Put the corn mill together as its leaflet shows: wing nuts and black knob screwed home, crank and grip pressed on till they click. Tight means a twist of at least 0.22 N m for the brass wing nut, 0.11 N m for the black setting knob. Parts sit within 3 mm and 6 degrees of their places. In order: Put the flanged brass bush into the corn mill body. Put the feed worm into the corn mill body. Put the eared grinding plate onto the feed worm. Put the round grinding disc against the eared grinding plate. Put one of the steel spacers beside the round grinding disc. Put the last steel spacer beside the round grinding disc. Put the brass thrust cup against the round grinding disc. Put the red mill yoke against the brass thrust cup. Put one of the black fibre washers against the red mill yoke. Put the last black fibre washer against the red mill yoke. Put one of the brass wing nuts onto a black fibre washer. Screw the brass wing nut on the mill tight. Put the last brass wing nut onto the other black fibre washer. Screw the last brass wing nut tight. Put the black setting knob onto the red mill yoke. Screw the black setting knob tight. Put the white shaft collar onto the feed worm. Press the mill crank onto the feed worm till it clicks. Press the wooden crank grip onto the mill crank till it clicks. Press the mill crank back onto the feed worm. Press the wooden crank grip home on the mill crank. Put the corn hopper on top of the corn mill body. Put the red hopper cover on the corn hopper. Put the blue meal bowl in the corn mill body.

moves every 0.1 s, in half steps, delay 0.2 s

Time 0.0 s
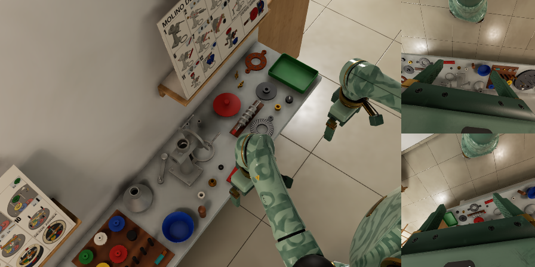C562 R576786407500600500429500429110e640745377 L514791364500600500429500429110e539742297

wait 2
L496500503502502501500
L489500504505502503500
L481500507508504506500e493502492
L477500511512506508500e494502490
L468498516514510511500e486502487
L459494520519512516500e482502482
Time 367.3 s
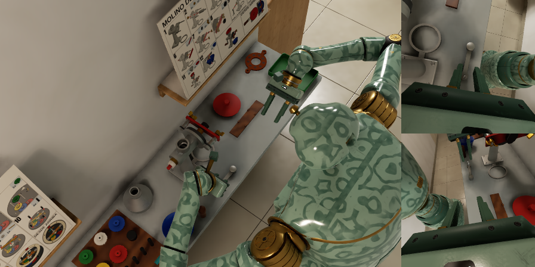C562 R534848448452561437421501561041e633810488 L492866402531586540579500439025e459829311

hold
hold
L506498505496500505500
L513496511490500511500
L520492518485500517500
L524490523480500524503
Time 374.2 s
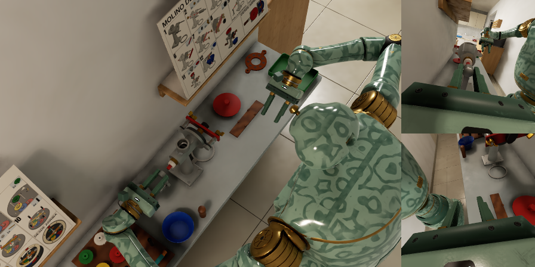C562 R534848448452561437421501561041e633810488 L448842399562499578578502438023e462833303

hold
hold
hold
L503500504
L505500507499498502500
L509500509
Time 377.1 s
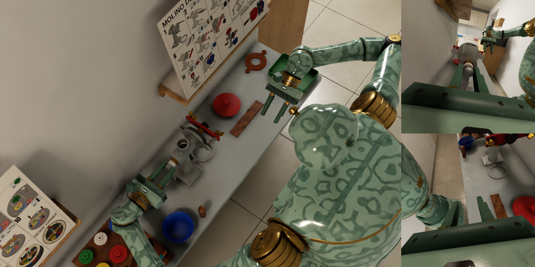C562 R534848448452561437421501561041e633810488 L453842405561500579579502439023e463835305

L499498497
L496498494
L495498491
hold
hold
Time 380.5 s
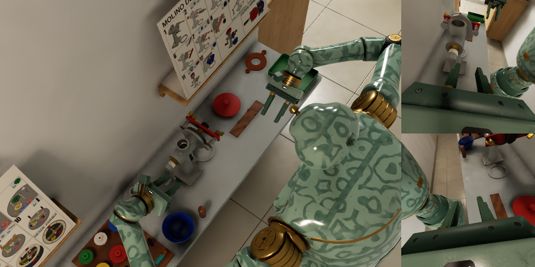C562 R534848448452561437421501561041e633810488 L457842391551557564578501437035e459814290

L519508489471500524500
L520510490471500524503
L520512492471502524500
L519514493471502524500
L519514493469500523500
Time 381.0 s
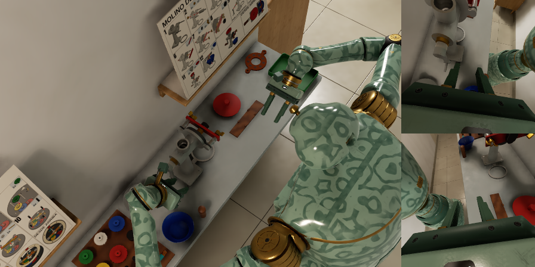C562 R534848448452561437421501561041e633810488 L462844388536582544578500437038e456809295

L520514494469500523500
L520514496471500524500
L520514496471500524500
L520514496471500524500
L520514496471500524500
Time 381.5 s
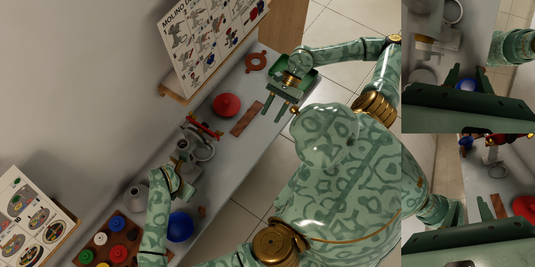C562 R534848448452561437421501561041e633810488 L467849387517597519578499437038e451805307

L520512496469500523500
L518512495469500523500
L519512493471500524500
L520510494471500524500
L520508496471502524500
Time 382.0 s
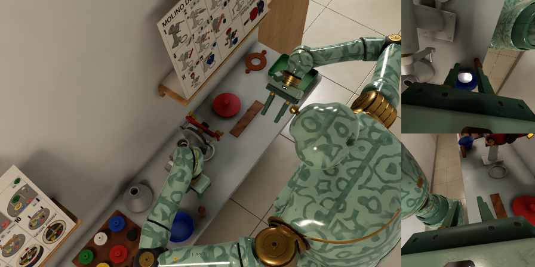C562 R534848448452561437421501561041e633810488 L471852386498600494578498438038e449800322

L520508496471502524500
L520508496471500524500e518464586
L520508496471500524500e525458587
L520506496471500524500e534462590
L520506496472500522500e541468586
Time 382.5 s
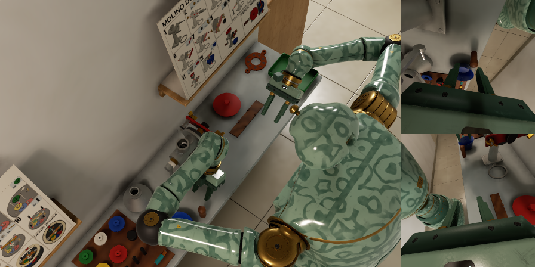C562 R534848448452561437421501561041e633810488 L477855385477592467578498438038e451793344

L518508495472500522500e543476581
L514510494474500521500e540490568
L505514489485500513500e521504535
L494518484
L492514485500500500500
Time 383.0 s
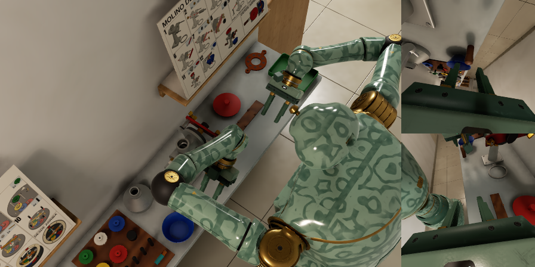C562 R534848448452561437421501561041e633811488 L481858384458571444579498439038e462786367

L495508493500500500500
hold
hold
hold
hold
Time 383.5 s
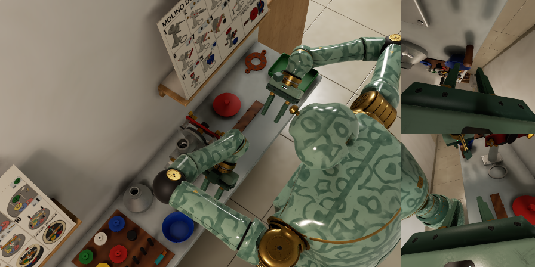C562 R534848448452561437421501561041e633810488 L480860382458570443579498439038e461787366

L496506494
L492514489
L486522482
L482528478
L481530475
L483530476
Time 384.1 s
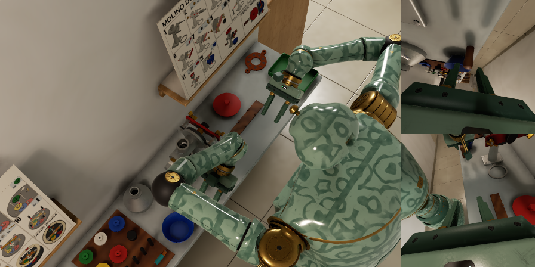C562 R534848448452561437421501561041e633810488 L478864379458571443579498439038e459790363

L486522482
L492512489
hold
hold
L500498500500500500461
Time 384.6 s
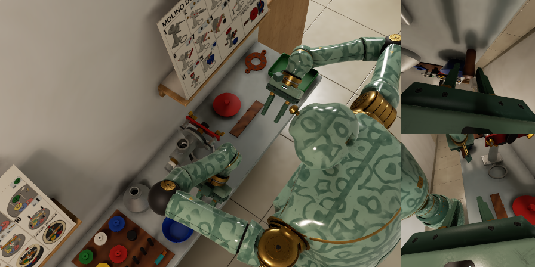C562 R534848448452561437421501561041e633810488 L474870375458570443579498439038e457793360

hold
hold
hold
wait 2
L501488498
L501474498
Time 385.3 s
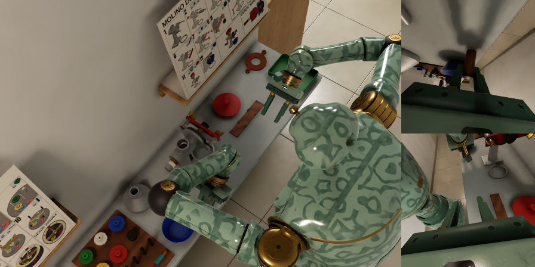C562 R534848448452561437421501561041e633810488 L474870375458570443579498439024e457793360

L498460499503500499500
L493454501506500496500
L484470501514498489500
L476492504522498482500
L470506503526500479500e468512414
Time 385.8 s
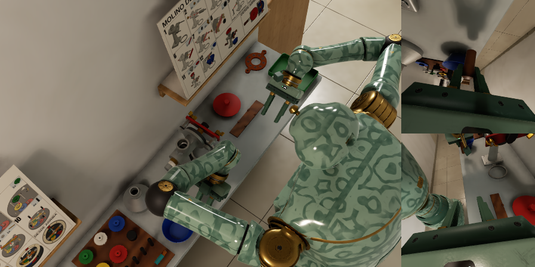C562 R534848448452561437421501561041e633810488 L473861375459574446579498438024e455786354

L470510503526500477500
L469510505528500478500
L469510505529500476500
L470508508528500478500
L471508506528500478500
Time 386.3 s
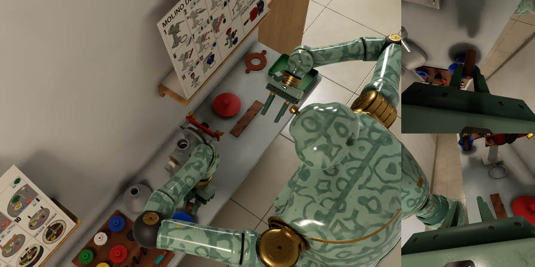C562 R534848448452561437421501561041e633810488 L466863376475590464579497439024e449789335

L469506505528500478500
L469506505529500476500
L470506508529498476500
L470506508531498477500
L470504508530500479500
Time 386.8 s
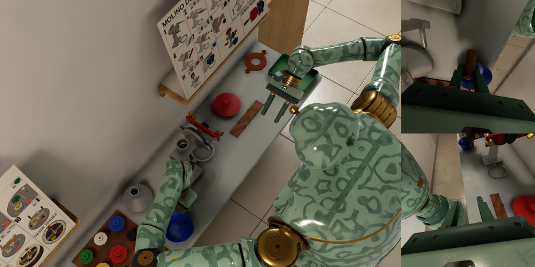C562 R534848448452561437421501561041e633810488 L457865377495599489578497438024e449794314

L468504507528500478500
L468504507528500478500
L471504506529498476500
L469502505529498476500
L469500505528500478500
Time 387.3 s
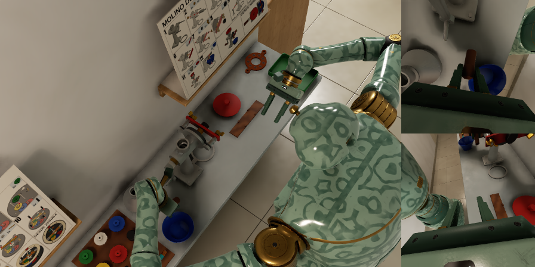C562 R534848448452561437421501561041e633810488 L448867379518597518578498438024e452801299

L468500507530500479500
L468502507528498478500
L469502505528498478500
L472500507527500480500
L486498515521500484500
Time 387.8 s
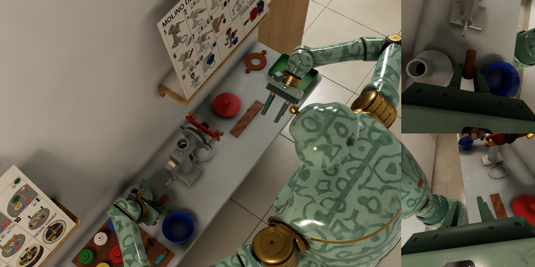C562 R534848448452561437421501561041e633810488 L439868381536583543578498438024e454806296

L503498526514500489500
L514500527507500495500
L516500521
L511498514
L505498507
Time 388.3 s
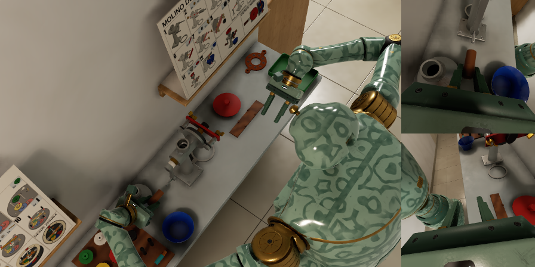C562 R534848448452561437421501561041e633810488 L438868386545571554578498437024e454810300

hold
hold
hold
L505500503504498497500
L508500506506496496500
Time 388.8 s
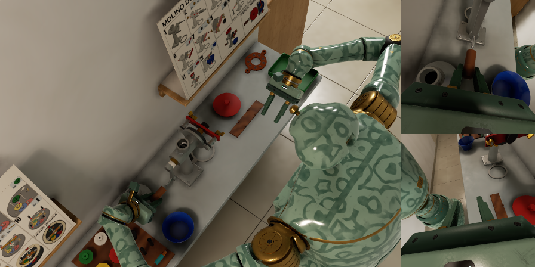C562 R534848448452561437421501561041e633810488 L439868388545571554578499437024e454810300

L509500509506496496500
L509500509504496497500
L509500509
L507500508
L505498507
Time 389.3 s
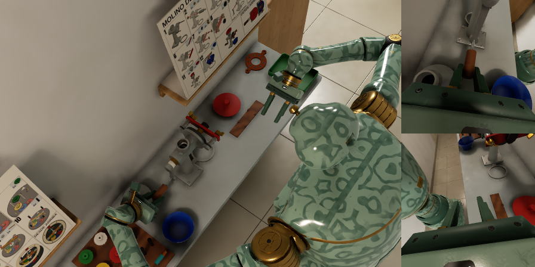C562 R534848448452561437421501561041e633810488 L441868390545568558580499440024e454811300

L506498505
hold
hold
hold
L505500507
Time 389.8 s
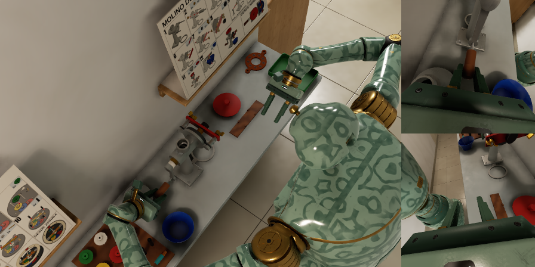C562 R534848448452561437421501561041e633810488 L442868391545568558580499440024e454812300

L511500514
L517498519
L518498522
L517498519
L513500515
L512500512
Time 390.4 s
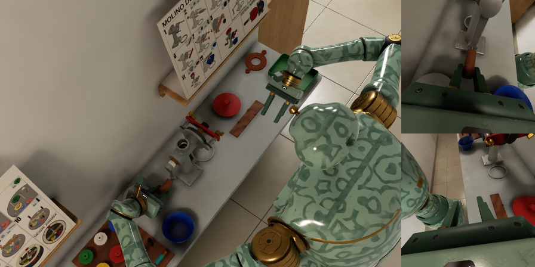C562 R534848448452561437421501561041e633810488 L445868395545568558580499440024e454812302

L511500510
L512498512
L515498514
hold
L514500513
